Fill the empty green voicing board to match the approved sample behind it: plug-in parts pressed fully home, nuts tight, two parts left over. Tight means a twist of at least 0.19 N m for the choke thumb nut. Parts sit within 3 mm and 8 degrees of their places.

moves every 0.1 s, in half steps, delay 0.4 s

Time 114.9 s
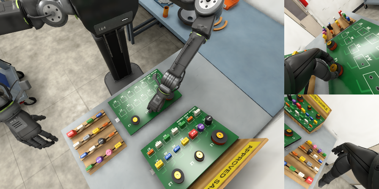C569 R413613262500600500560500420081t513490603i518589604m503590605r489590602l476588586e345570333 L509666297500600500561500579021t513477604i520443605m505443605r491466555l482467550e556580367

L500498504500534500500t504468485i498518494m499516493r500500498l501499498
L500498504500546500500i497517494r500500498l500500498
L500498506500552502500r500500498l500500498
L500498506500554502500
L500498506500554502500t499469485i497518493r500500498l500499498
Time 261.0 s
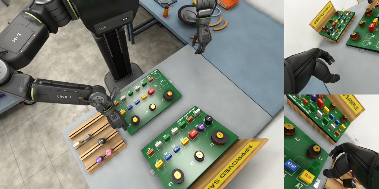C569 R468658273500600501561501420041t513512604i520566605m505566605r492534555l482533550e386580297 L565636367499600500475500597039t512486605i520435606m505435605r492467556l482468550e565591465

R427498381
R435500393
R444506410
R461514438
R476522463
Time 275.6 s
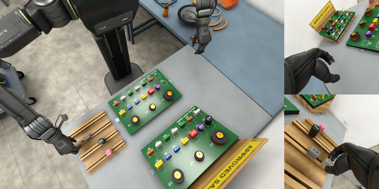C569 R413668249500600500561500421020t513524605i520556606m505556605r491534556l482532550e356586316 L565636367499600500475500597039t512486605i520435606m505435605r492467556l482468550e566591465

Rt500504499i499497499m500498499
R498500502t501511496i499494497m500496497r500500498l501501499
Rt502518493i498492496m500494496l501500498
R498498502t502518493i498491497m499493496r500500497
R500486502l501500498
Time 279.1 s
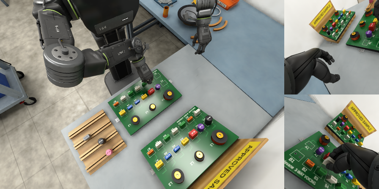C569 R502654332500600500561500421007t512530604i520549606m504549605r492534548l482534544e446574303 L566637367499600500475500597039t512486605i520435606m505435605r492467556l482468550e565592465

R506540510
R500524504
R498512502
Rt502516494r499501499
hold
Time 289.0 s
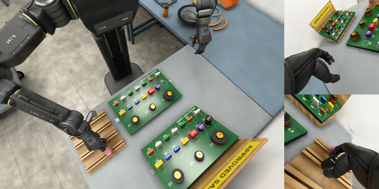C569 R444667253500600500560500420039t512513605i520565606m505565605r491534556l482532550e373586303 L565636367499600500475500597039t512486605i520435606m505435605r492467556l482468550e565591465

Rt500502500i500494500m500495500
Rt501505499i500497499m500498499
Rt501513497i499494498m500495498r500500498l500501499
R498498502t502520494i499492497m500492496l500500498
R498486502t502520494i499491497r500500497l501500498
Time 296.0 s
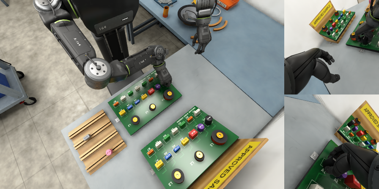C569 R528668334500600500560500420022t513521604i520555605m505556605r492536547l482535542e454602310 L565636367499600500475500597039t512486605i520435606m505435605r492467556l482468550e566592465

R496510500
R496506500t502520494i499490497m500490497
R498502500t501507498i500496499m500497499
R498498500t500499500i500501500m500501500
Rt500499500
R496496502t500499500i499502500m500502500
R496492502t500499500i500503500m500502500e502488498
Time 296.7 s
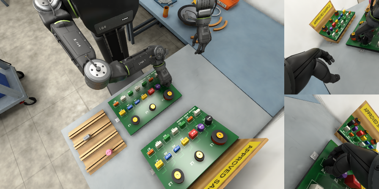C569 R528668334500600500560500420022t513521604i520555605m505556605r492536547l482535542e454604310 L566636367499600500475500597039t512486605i520435606m505435605r492467556l482468550e566591465

R496488502t500495500i500506500m500506500r500499501l500499501e504482498
R498474500t500493500i500509500m500508500r500498503e508466496
R498456500t500495500i500507500m500506500r500499505l501498504e508454494
R494432498r500499504l500499503e508428490
R488412495m501501500l501499505e499402484
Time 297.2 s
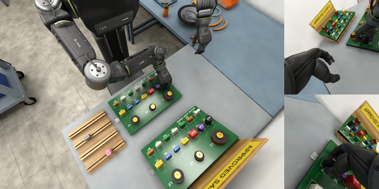C569 R528668334500600500560500420028t513518604i520558605m505559605r492536547l482535542e454604310 L566636367499600500475500597039t512486605i520435606m505435605r492467556l482468550e566591465

R465406477r500500502e483374477 Le502498498
R438410457r500500502l501499503e455356470
R411432436e426368463
R393454425r500500502l500500501e402400458
R382470417e390414463
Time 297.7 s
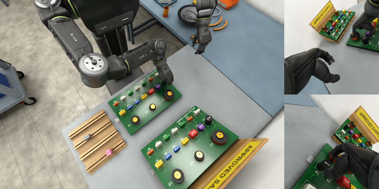C569 R527657334500600500561500420041t513512604i520566605m505566605r492534552l482533547e455593308 L566636367499600500475500597039t512486605i520435606m505435605r492467556l482468550e566591465

R378480415e378434465
R378482415
R378484415
R376484415
R376484415
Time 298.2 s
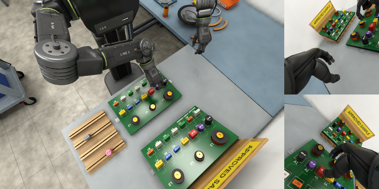C569 R509646321501600500561500421041t513512604i520566605m506566605r492534555l482533550e441570301 L566636367499600500475500597039t512486605i520435606m505435605r492467556l482468550e566591465

R378484417e334508501
R378484417e328526513
R380484417e327544525
R378484415e334544541
R378484415e344550553
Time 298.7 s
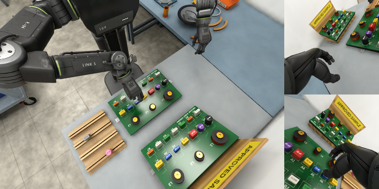C569 R486643304500600500561500420041t513512604i520566605m506566605r492534555l482533550e412564296 L566636367499600500475500597039t512486605i520435606m505435605r492467556l482468550e565591465

R378484415
R380484415
R380484417
R389486423
R399486430
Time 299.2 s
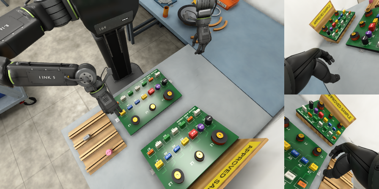C569 R462639287500600500561500421041t513512604i520566605m506566605r492534555l482533550e378571302 L565636367499600500475500597039t512486605i520435606m505435605r492467556l482468550e565591465

R417488442
R436490455
R459494472
hold
hold
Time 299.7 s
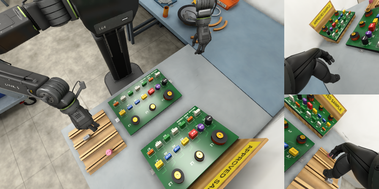C569 R440637272500600500561500420041t513512604i520566605m506566605r492534555l482533550e357578315 L565636367499600500475500597039t512486605i520435606m505435605r492467556l482468550e566591465

hold
hold
hold
hold
hold
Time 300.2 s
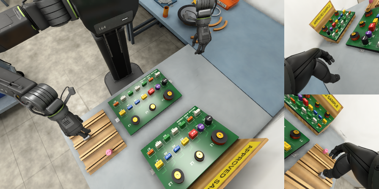C569 R434636267500600500561500420041t513512604i520566605m506566605r492534555l482533550e353580319 L565636367499600500475500597039t512486605i520435606m505435605r492467556l482468550e566591465

R500498504
hold
hold
R500500502
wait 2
L485500489500498500500t500497500i500502500m500502500
L473502473500496500500t501491498i499505499m500504499r500499498l500499499
L454504450t500499500i500501500m500501500r500499500l500499500
L439506433500494500500
L422508415498494500500r500500501l500500501
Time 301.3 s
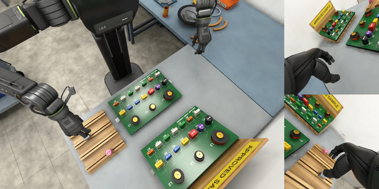C569 R434636267500600500560500420041t513512604i520566605m506566605r492534555l482533550e353580319 L565636367499600500475500597039t512486605i520435606m505435605r492467556l482468550e566591465

L410508404498494500500t500502500i500499500e555438339
L403510396498494500500e544434314
L399510394e528440305
L399510392498494500500
L397510392
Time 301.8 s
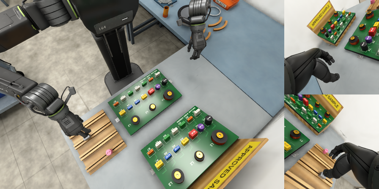C569 R434636267500600500560500420041t513512604i520566605m506566605r492534555l482533550e353580319 L557637357500600500472499596035t512484605i520437606m505437605r492466555l482467550e573584451

L397508390498494500500
L397508392498494500500e456490324
L397508392498494500500e441496332
L399510392498494500500e429502345
L399508392e418508355
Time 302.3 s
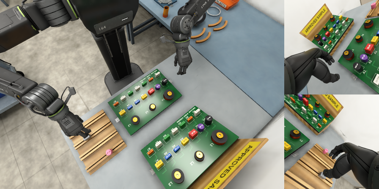C569 R434636267500600500560500420041t513512604i520566605m506566605r492534555l482533550e353580319 L540640338500600501469499595036t512485604i520436605m505436605r492466556l482467550e578574414

L399510392498494500500e414514370
L399508392e409518382
L399510392498494502500e399522390
L401508392498494502500e394524400
L403512394498494502500e386528409
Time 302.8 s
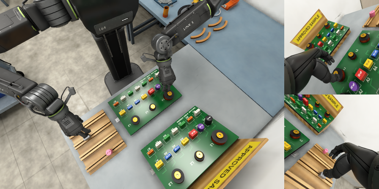C569 R434636267500600500560500420041t513512604i520566605m506566605r492534555l482533550e353580319 L518642315500600501465499594036t512485604i520436605m505436605r492466556l482467550e567573381

L405520396498494500500
L412534404498494500500
Re502500496 L435552427498494500500e410570452
L460566456e439588473
L483568481498494500500e468590491
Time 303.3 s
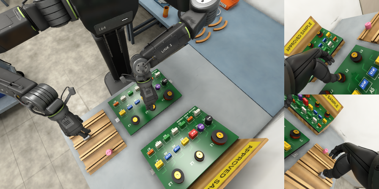C569 R434636267500600500560500420041t513512604i520566605m506566605r492534555l482533550e353580319 L498644293500600501462499592036t512485604i520436605m505436605r492466556l482467550e547576359

L498556494e484580501
L504538500498496500500
hold
L502508502498498500500
hold
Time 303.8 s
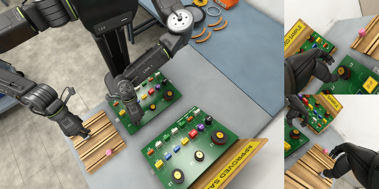C569 R434636267500600500560500420041t513512604i520566605m506566605r492534555l482533550e353580319 L485653279500600501459499591036t512485604i520436605m505436605r492466556l482467550e530589350

hold
hold
hold
L502498504
L504498504
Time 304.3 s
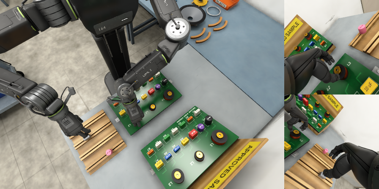C569 R434636267500600500560500420041t513512604i520566605m506566605r492534555l482533550e353581319 L485659279500600500456500590036t512485604i520436605m505436605r492466556l482467550e530596350

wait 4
L500510504t500497500i500502500m500501500
L500520504t501490499i500505499m500504499r500500499l501500499e494526502
L498526504t500497500i500502500m500502500r500501500l501500500e494532504
L500524504t501488498i499506499m500506499r500500498l500500499e496534506
L500518504t500503500i500500501m500501500r500500501l500500501e496532506
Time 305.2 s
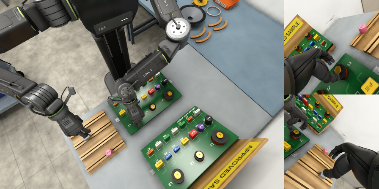C569 R434636267500600500560500420041t513512604i520566605m506566605r492534555l482533550e353581319 L485659279500600500456500590036t512485604i520436605m505436605r492466556l482467550e530596351

L500514504e496528506
Li501498500r500500501e496520504
Lm500499501
L502500502
Lt500498500i500503500m500502500
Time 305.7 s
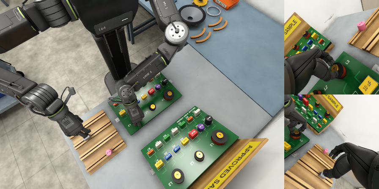C569 R434636267500600500560500420041t513512604i520566605m506566605r492534555l482533550e353581319 L485663279500600500457500590023t513476604i519441605m505441605r492466555l482467549e529601351

Lt500496500i500504500m500505500
Lm500505500
Lt500496500i500504500m500505500
Li500504500m500500499
Lt499500500i499500500m500502499
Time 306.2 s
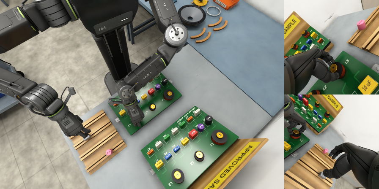C569 R434636267500600500560500420041t513512604i520566605m506566605r492534555l482533550e353581319 L485664279500600500456500590029t513482604i520440605m505440605r492466556l482467550e529603352

Lt501488497i499505498m500507497r500500498l500500499
Lt502475491i498512496m499514495l500500498
Lt504467485i498517494m499517492r500500497
Ll501500498
L500498504500502500500i498517494m499518492r500500498l501500498e498512502
Lt502476490i498512496m499514494r500500498e498518504
Lt501478492i497511497m500513495r500500498l500500498
Lr500500498l500500498
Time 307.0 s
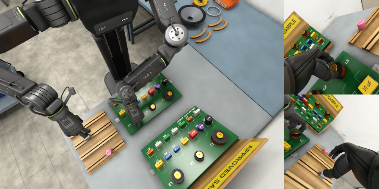C569 R434636267500600500560500420041t513512604i520566605m506566605r492534555l482533550e353581319 L485665279500600500456500590019t513476604i520445605m505445605r492466554l482467549e529603352

L502498504500504500500t502475490i497513496m501515494r500500498
L502498504500518500500t502472488i498515495m500517493r500500498l500500498
L502498504500534500500t503469485i498517493m499518492r500500498
L502498504500546500500l500499498
L500498504500552500500t501472488i497514495m499516493r499499499
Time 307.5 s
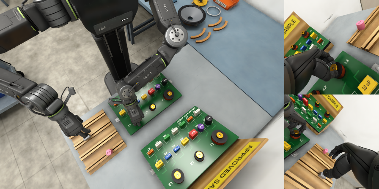C569 R434636267500600500560500420041t513512604i520566605m506566605r492534555l482533550e353581319 L485664279500600500457500590018t513476604i520445605m505445605r492466551l482467546e529605353

L500498504500554500500t500469485i496515494m500517492
L500498504500554500500l500499499
L500498504498554502500t498472488i497515495m501514494r500499499
L498498502498554502500t497471487i498517494m501515493
L498498504500554502500t496470486i498518493r500499499
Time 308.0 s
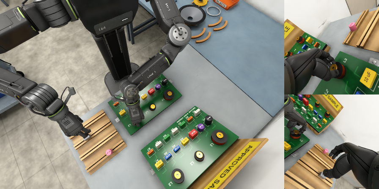C569 R434636267500600500561500420041t513512604i520566605m506566605r492534555l482533550e353581319 L485665279500600500477500597016t517475604i521446605m504446605r492466548l482466544e534605354

L496498504500554502500t495470486r500499499
L496498504500556500500t493471486i499519493
L494498504500554500500e506486500
L494498504500540502500t490471486i499520492
hold
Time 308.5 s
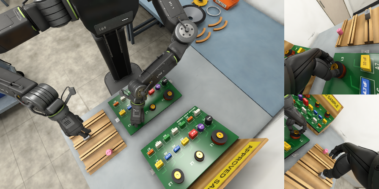C569 R434636267500600500561500420041t513512604i520566605m506566605r492534555l482533550e353581319 L486665279500600500509500600016t518475604i519444605m503448605r492465547l482465543e539604357

Lt487472486
hold
Lt485472485
hold
L500498502500500500500
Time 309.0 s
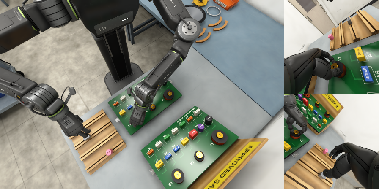C569 R434636267500600500561500420041t513512604i520566605m506566605r492534555l482533550e353581319 L486665279500600500541500591014t522473603i521444605m502450604r492464547l482465543e541602357

hold
hold
R500498502
L500498502500500500500
Lt486472486m503513493
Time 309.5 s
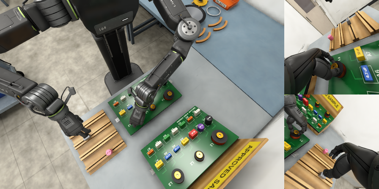C569 R434636267500600500560500420041t513512604i520566605m506566605r492534555l482533550e353581319 L486665279500600500542500591014t521473603i521444605m502450604r492464547l482465543e541602357

hold
hold
Lt497473487i496524491m500512494
Lt511488495i497519494m498513493
hold
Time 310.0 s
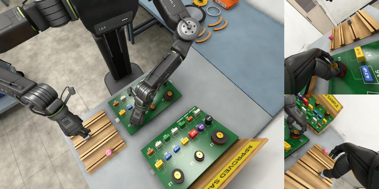C569 R434636267500600500560500420041t513512604i520566605m506566605r492534555l482533550e353581319 L486665279501600499541500591014t521473603i521443605m502449605r492464547l482465543e541602357

Lt511488495i493517494m497514494
Li495518493
L493498514502500502500t508498499i497512496m498508496r500501501l500500501
L493500514502498502500t505517505i499499499m500494500r500501503l501501504
L493500514502490502500t506530507i500490500m501484501r500502507l501503505
